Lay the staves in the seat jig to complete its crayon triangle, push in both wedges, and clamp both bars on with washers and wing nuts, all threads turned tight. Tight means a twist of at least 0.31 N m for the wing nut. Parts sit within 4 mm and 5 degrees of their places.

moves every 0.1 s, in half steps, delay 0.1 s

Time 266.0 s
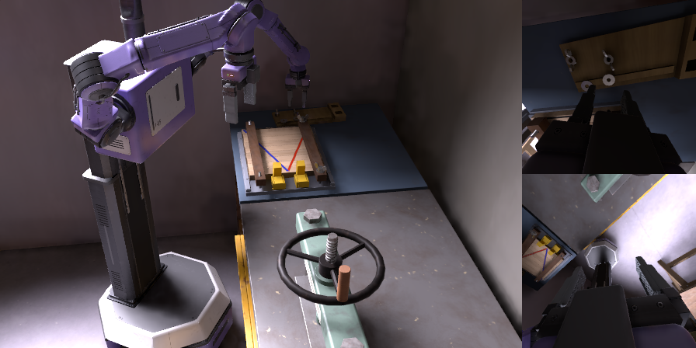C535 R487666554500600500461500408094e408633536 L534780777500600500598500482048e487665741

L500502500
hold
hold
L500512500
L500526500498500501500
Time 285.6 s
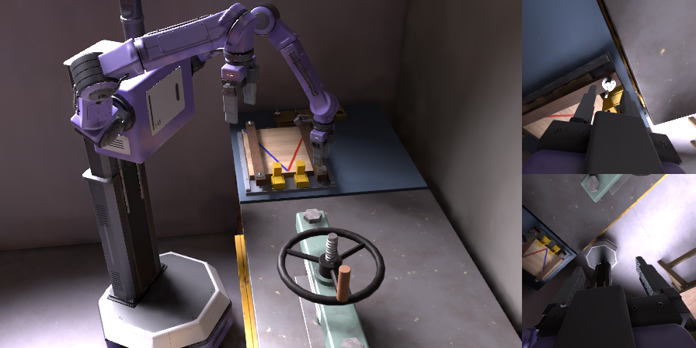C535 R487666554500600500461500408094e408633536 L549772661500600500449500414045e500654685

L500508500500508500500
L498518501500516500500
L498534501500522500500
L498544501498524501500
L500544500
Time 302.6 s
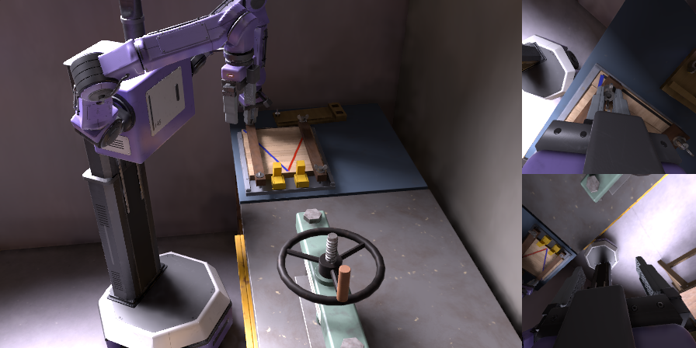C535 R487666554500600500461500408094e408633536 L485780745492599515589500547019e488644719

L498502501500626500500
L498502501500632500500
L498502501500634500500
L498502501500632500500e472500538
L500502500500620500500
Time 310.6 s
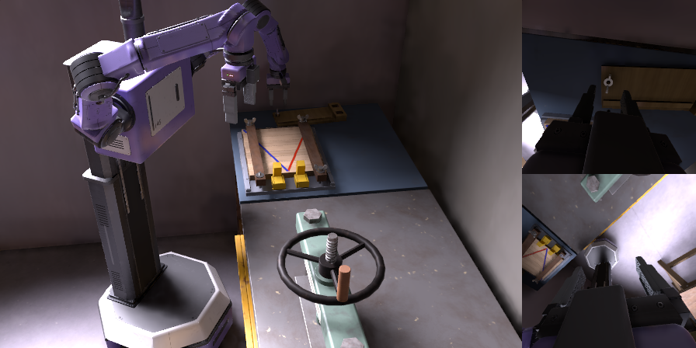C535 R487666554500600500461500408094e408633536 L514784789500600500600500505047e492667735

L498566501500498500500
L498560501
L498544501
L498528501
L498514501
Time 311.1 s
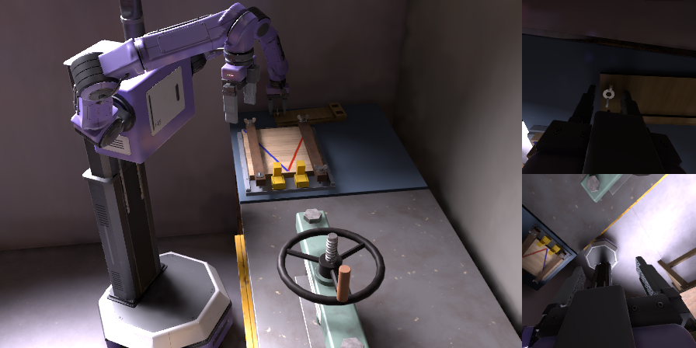C535 R487666554500600500461500408094e408633536 L513796789500600500600500506047e492677739

hold
L500502500
L500500500500500500460
L500500500500500500460
L500500500500500500474
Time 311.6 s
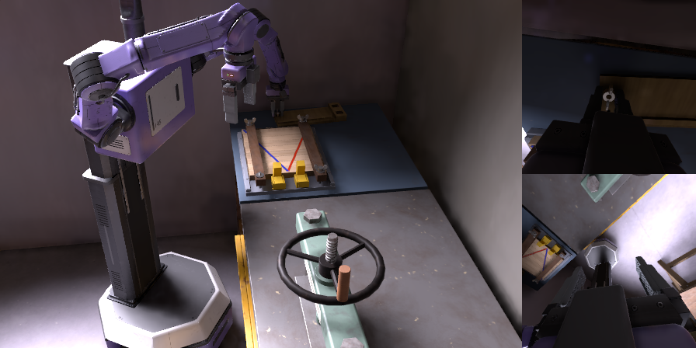C535 R487666554500600500461500408094e408633536 L513797789500600500600500506019e492677739

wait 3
L500496500
L499490498
L500476496500502500500
L498462488500506500500
L496450467500514500500
L491442441500526500500
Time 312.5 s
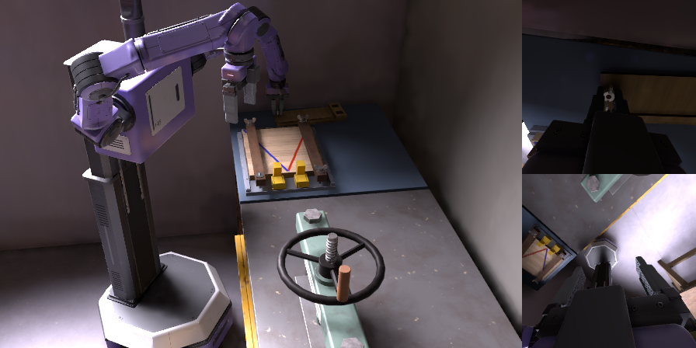C535 R487666554500600500461500408094e408633536 L513793788500600500600500504019e492672737

L487442404500540500500
L483448374500554500500
L479456352498564501500
L475462338499570503500
L475464332499572503500
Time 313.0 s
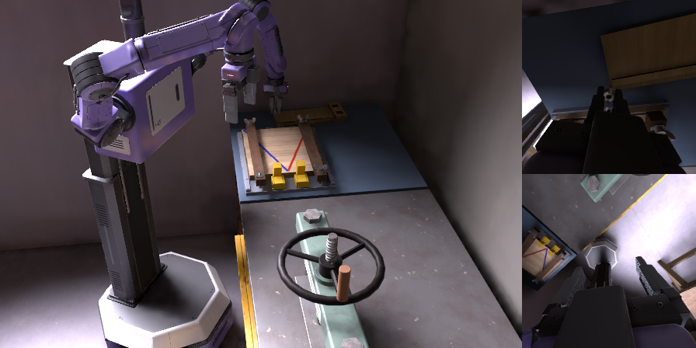C535 R487666554500600500461500408094e408633536 L511783767501600500596499472019e491654727

L476466329499574503500
L476468328498574501500
L476468328498576501500
L476468328498574501500
L476468329500574500500
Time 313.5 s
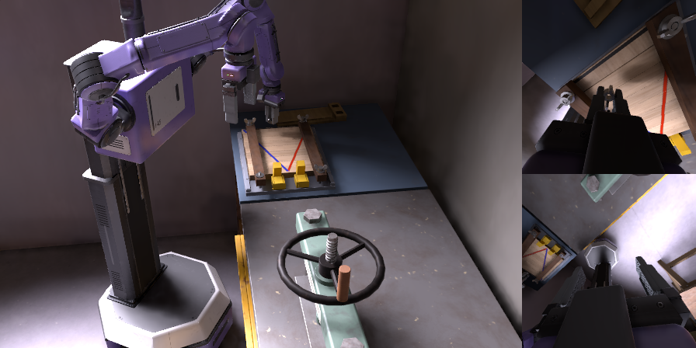C535 R487666554500600500461500408094e408633536 L506776733500600500570500429019e488640712

L476468329500574500500
L474468330498574501500
L474468330498574501500
L476468329498574501500
L476468329498574501500
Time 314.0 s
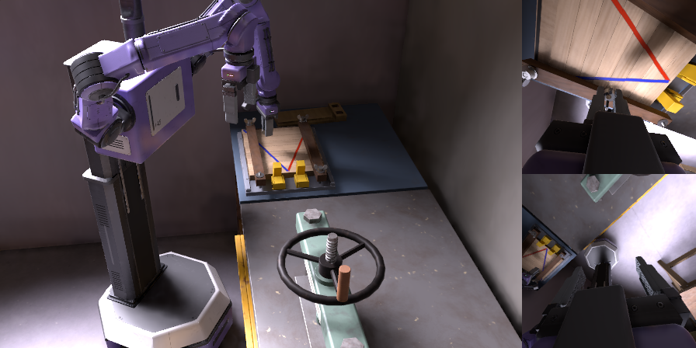C535 R487666554500600500461500408094e408633536 L502769699500600501526500403019e483632690

L476470329498574501500e442480379
L476476334498572501500
L477484342498568501500
L479496365499558503500
L483506393497544503500
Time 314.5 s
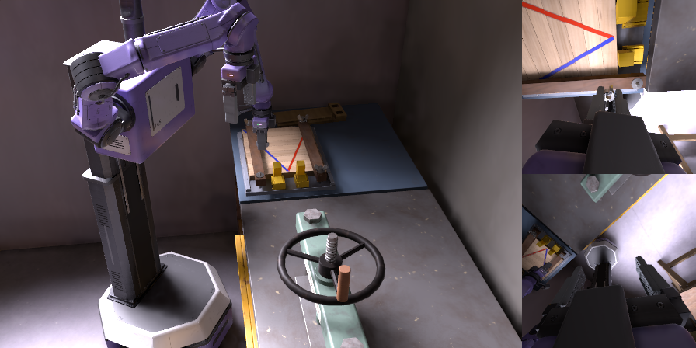C535 R487666554500600500461500408094e408633536 L497764666501600501477501403019e471629667

L490514429496528501500
L495518457496516501500
L499516479
L499510492
hold
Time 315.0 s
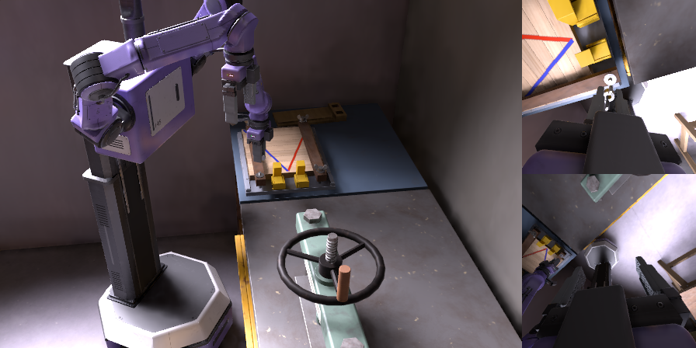C535 R487666554500600500461500408094e408633536 L495767654500600500461500408019e472632662

hold
hold
L500508500
L500516500
L502530499
L502542499
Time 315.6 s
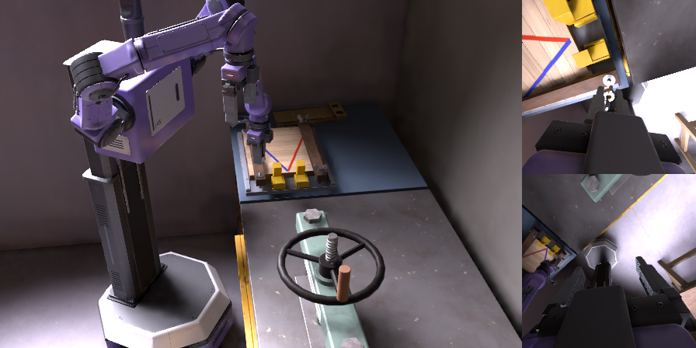C535 R487666554500600500461500408094e408633536 L495768654500600500461500408019e473633662

L502546499
L500544500
L500534500501500497500
L498528501
L498522501
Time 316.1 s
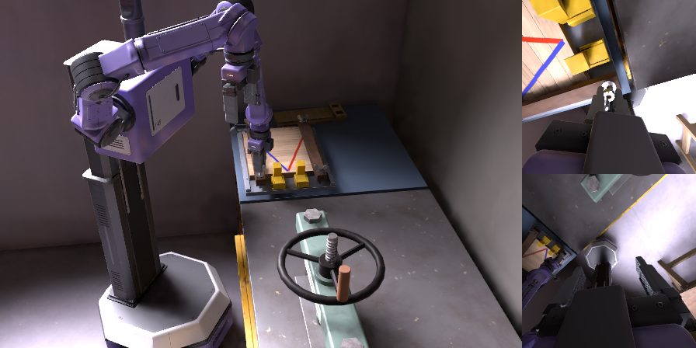C535 R487666554500600500461500408094e408633536 L496776654500600500461500408019e480639660

L500518500500500500500
L500514500
L500510500
hold
hold
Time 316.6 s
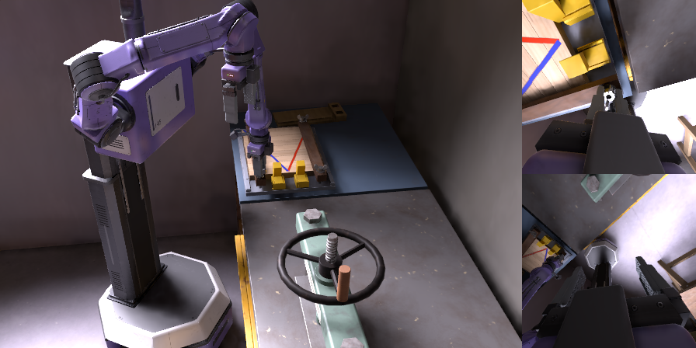C535 R487666554500600500461500408094e408633536 L496780654500600500460500408019e482642659

hold
hold
L499502498500526500500
L499502498500552500500
L499502498500588500500
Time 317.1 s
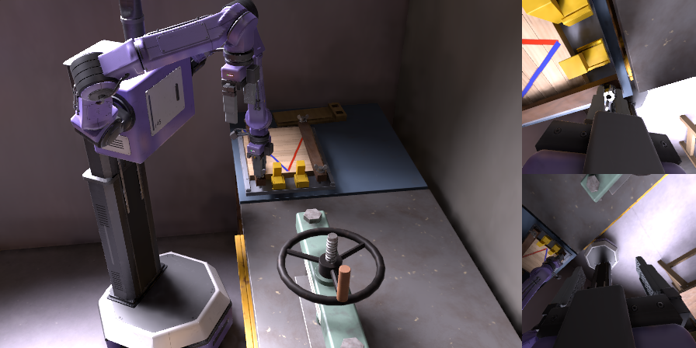C535 R487666554500600500461500408094e408633536 L496780654500600500451500413019e482642660

L499502498500612500500
L499502498500626500500
L499502498500634500500
L499502498500634500500
L499502498500634500500
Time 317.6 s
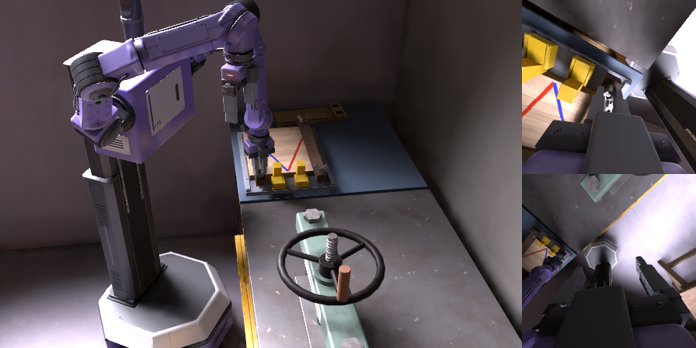C535 R487666554500600500461500408094e408633536 L496780654500600500403500477019e484642662

L499502498500620500500
L497502499500600500500
L497500499498566501500
L497500499500536500528
L496492500
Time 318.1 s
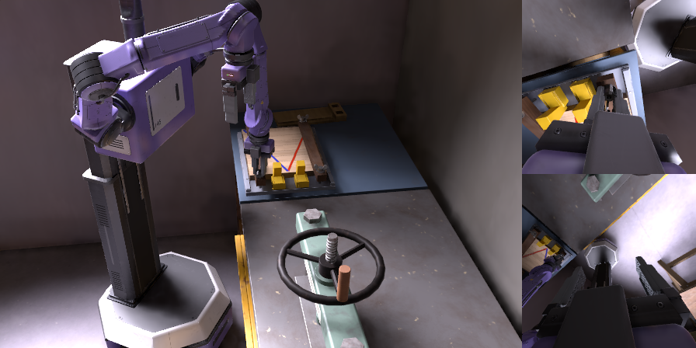C535 R487666554500600500461500408094e408633536 L496780654500600500408500538028e485642663

L494484500500504500500
L490478497
L484480491
L467488474
L447496460501500502500
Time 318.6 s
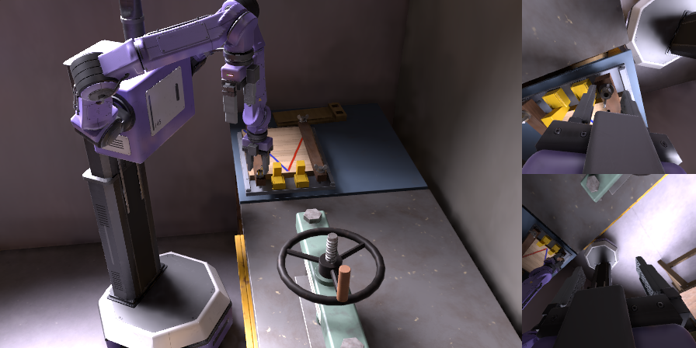C535 R487666554500600500461500408094e408633536 L493777653500600500408500540047e482639663

L435500475
L435502509
L459502556
L487502586
L526500591
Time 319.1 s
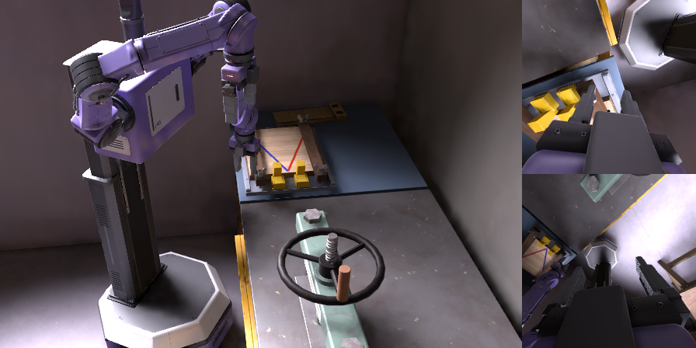C535 R487666554500600500461500408094e408633536 L483777655500600500408500540047e478639660

L552500576
L569500536
L568502494
L546502446
L515500415
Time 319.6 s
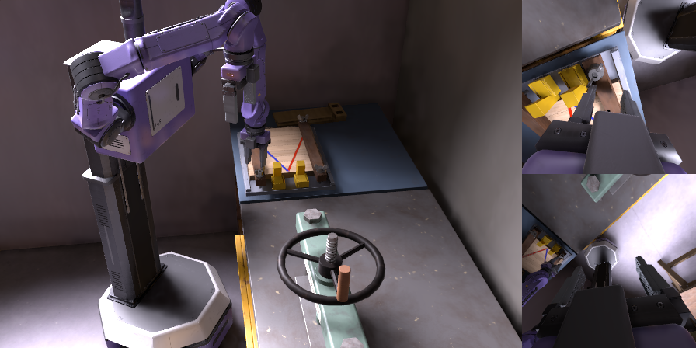C535 R487666555500600500461500408094e408633536 L493777663499600500408499540047e485639670

L476500407
L444500420
L428500463
L429500510
L455500557
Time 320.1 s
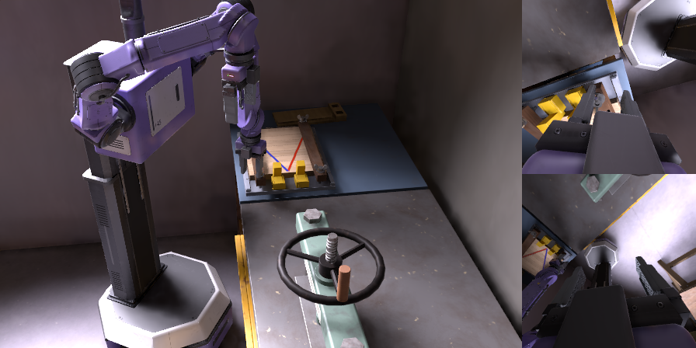C535 R487666554500600500461500408094e408633536 L487777649500600501408500539047e479640659

L486500587
L526500591
L552502576
L569502536
L568502494
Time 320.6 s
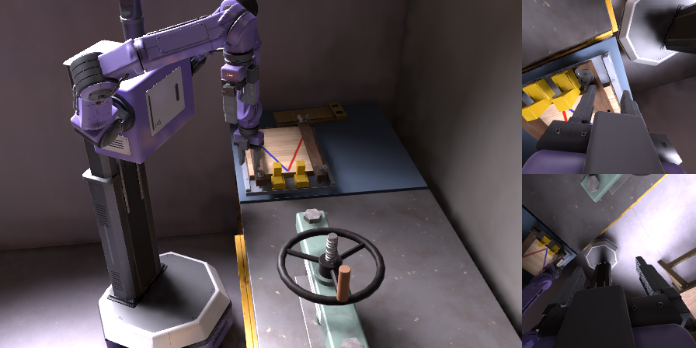C535 R487666554500600500461500408094e408633536 L489778664499600499408500540047e484639668

L546500446
L515500415
L476500407
L444500420
L426500464
